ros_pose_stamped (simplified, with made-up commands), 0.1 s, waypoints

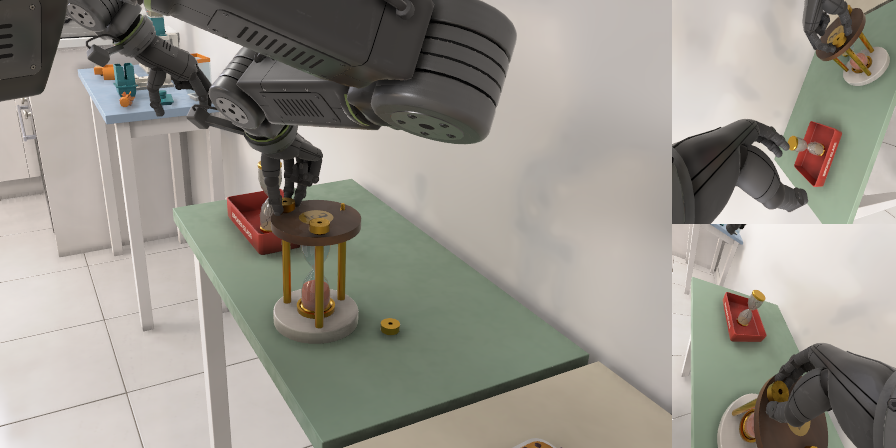R 421 -53 174, 0 0 -100, 94 33 0, 23, tips 13 20 104, 20 57 106, 5 55 105, -8 36 47, -18 35 43. L 437 208 244, 20 24 -95, -77 64 0, 50, tips 13 -7 105, 20 -71 106, 5 -70 105, -8 -34 56, -18 -32 50. Base. Camera -127 -685 533, 65 63 -42, 70 -71 1
right_pose: {position: {x: 0.4209, y: -0.0532, z: 0.1743}, orientation: {x: 0.577, y: 0.816, z: -0.001, w: 0.000}}
right_gripper: {position: 0.0232}
right_thumb: {thumb_x: 0.0126, thumb_y: 0.0203, thumb_z: 0.1045}
right_index: {index_x: 0.0196, index_y: 0.0566, index_z: 0.1055}
right_middle: {middle_x: 0.0046, middle_y: 0.0555, middle_z: 0.1051}
right_ring: {ring_x: -0.0081, ring_y: 0.0361, ring_z: 0.0469}
right_little: {little_x: -0.0183, little_y: 0.0352, little_z: 0.0429}
left_pose: {position: {x: 0.4373, y: 0.2084, z: 0.2443}, orientation: {x: -0.418, y: 0.895, z: 0.066, w: 0.145}}
left_gripper: {position: 0.0504}
left_thumb: {thumb_x: 0.0129, thumb_y: -0.0075, thumb_z: 0.1046}
left_index: {index_x: 0.0202, index_y: -0.0708, index_z: 0.1055}
left_middle: {middle_x: 0.0052, middle_y: -0.0702, middle_z: 0.1054}
left_ring: {ring_x: -0.0080, ring_y: -0.0340, ring_z: 0.0555}
left_little: {little_x: -0.0177, little_y: -0.0324, little_z: 0.0501}
base: {forward: 0.0000, left: 0.0000, turn_left: 0.000}

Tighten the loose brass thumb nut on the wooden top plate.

right_pose: {position: {x: 0.4221, y: -0.0549, z: 0.1743}, orientation: {x: 0.307, y: 0.952, z: -0.003, w: 0.001}}
right_gripper: {position: 0.0309}
right_thumb: {thumb_x: 0.0126, thumb_y: 0.0157, thumb_z: 0.1044}
right_index: {index_x: 0.0194, index_y: 0.0618, index_z: 0.1055}
right_middle: {middle_x: 0.0046, middle_y: 0.0607, middle_z: 0.1050}
right_ring: {ring_x: -0.0081, ring_y: 0.0356, ring_z: 0.0483}
right_little: {little_x: -0.0180, little_y: 0.0353, little_z: 0.0431}
left_pose: {position: {x: 0.4379, y: 0.2083, z: 0.2441}, orientation: {x: -0.416, y: 0.896, z: 0.066, w: 0.143}}
left_gripper: {position: 0.0512}
left_thumb: {thumb_x: 0.0130, thumb_y: -0.0076, thumb_z: 0.1046}
left_index: {index_x: 0.0202, index_y: -0.0702, index_z: 0.1055}
left_middle: {middle_x: 0.0052, middle_y: -0.0697, middle_z: 0.1054}
left_ring: {ring_x: -0.0080, ring_y: -0.0341, ring_z: 0.0556}
left_little: {little_x: -0.0175, little_y: -0.0324, little_z: 0.0502}
base: {forward: 0.0007, left: 0.0000, turn_left: 0.000}
